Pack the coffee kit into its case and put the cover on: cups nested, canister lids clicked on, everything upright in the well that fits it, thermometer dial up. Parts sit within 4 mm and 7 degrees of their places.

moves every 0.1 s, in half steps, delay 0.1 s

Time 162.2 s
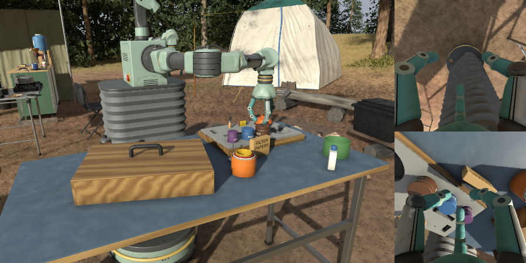C518 R567578518499600501418500442039t500473646i524514646m476514646e506516482 L457551722500600501599500512085t500551647i544474646m456475647e393510747

R505540485
R502520496
hold
hold
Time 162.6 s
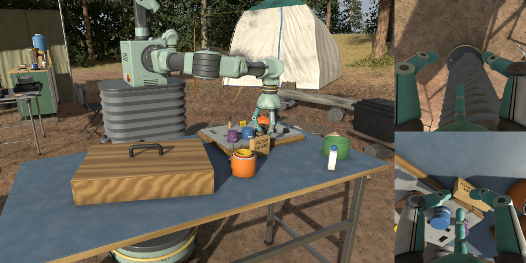C518 R569585514500600500418500443039t500473646i524514646m476514646e507517482 L457551722500600501599500512085t500551647i544474646m456475647e393510747

hold
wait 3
R497496503
hold
hold
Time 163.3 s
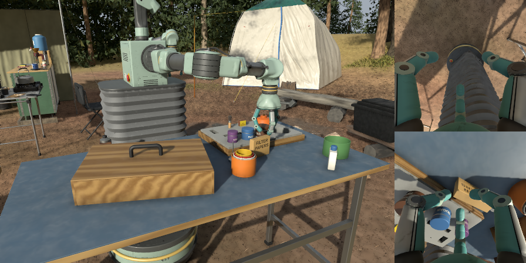C518 R569585514500600500418500443039t500473646i524514646m476514646e507517482 L457551722500600501599500512085t500551647i544474646m456475647e393510747

hold
R499514498
R499532498
R497544500498502501500
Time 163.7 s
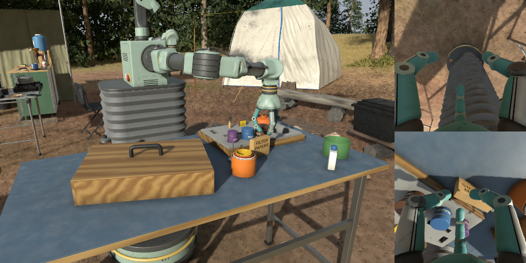C518 R569587514500600500418500443039t500473646i524514646m476514646e507517482 L457551722500600501599500512085t500551647i544474646m456475647e393510747

R497542500
R497528500
hold
hold
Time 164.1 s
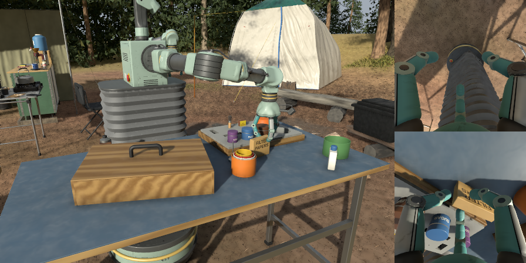C518 R569593514500600500417499444039t500473646i524514646m476514646e508518483 L457551722500600501599500512085t500551647i544474646m456475647e393510747

hold
Rt500503500i497498500m503498500
Rt500504500i496498500m504498500
Rt500504500i496498500m504498500
Rt500504500i496498500m504498500
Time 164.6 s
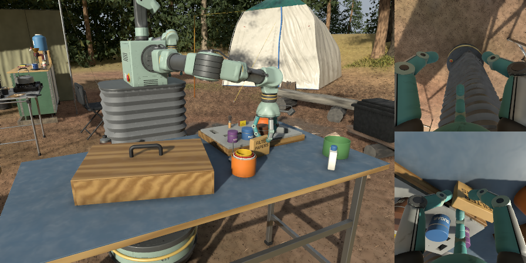C518 R569593514500600500417499444032t500476646i521512646m479512646e508518483 L457551722500600501599500512085t500551647i544474646m456475647e393510747

Rt500504500i496498500m504498500
Rt500504500i496498500m504498500
Rt500504500i496498500m504498500
Rt500504500i499500500m500500499
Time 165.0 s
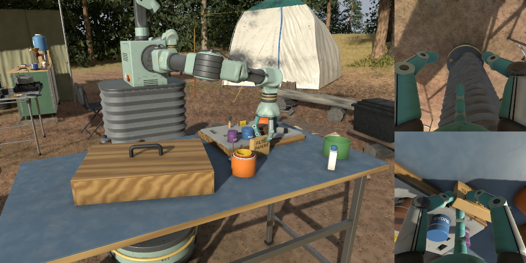C518 R569593514500600500417499444024t500481647i518510647m482510647e508518483 L457551722500600501599500512085t500551647i544474646m456475647e393510747

Rt500502499i495497498m505497498
Rt500508496i488493493m513493493
Rt500513493i480489488m520489489
Rt500514493i479489488m521489488
Ri480490489
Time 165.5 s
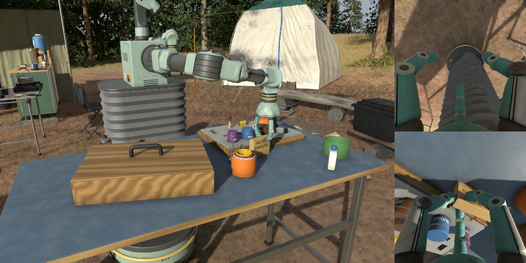C518 R569593514500600500417499444020t500483645i516508646m484509646e508518483 L457551722500600501599500512085t500551647i544474646m456475647e393510747

hold
Ri480491489
Rm520491489
R499492498
R499480498
R499466498
R498458501
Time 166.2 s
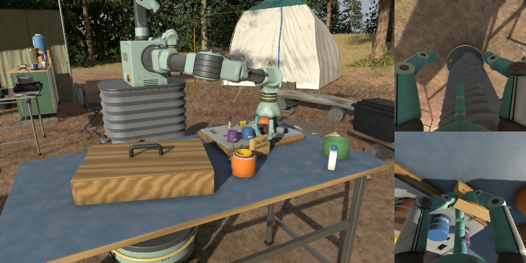C518 R569591514500600500417499444019t500484645i516508646m484508646e508518482 L457551722500600501599500512085t500551647i544474646m456475647e393510747

R498458501
R498470501
Ri479492489m521491489
R497492500
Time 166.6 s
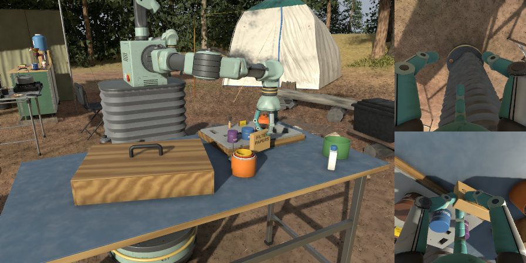C518 R569586514500600500417500444019t500484645i516508646m484508646e507517482 L457551722500600501599500512085t500551647i544474646m456475647e393510747

hold
hold
R497470500
R498438501
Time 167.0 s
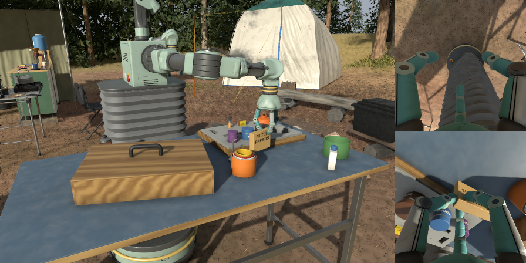C518 R569585514500600500417500444019t500485645i516508646m484508646e507517482 L457551722500600501599500512085t500551647i544474646m456475647e393510747

R497402503
R495384507501500502500t500511495i479493489m522492488
R483386526504502502500
R472400550507504505500
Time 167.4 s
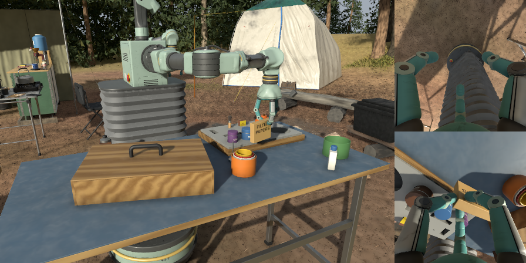C518 R569570515500600500417500444019t500485645i516509646m484509646e507514482 L457551722500600501599500512085t500551647i544474646m456475647e393510747

R457432579512508508500
R447462598515510511500
R440486608518512511500
R437496610518512511500
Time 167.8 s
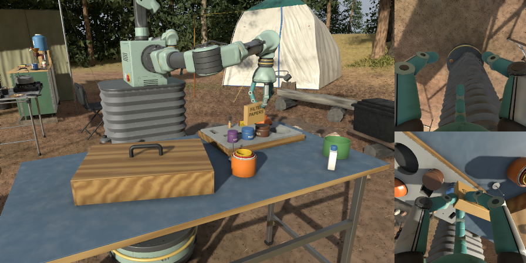C518 R562559528496600507415500448018t500485645i516509646m484509646e508513483 L457551722500600501599500512085t500551647i544474646m456475647e393510747

R437508610520514511500t500510495i478493488m522492488
R441522603520514511500
R454554582515510508500
R468582554510506505500e507514508
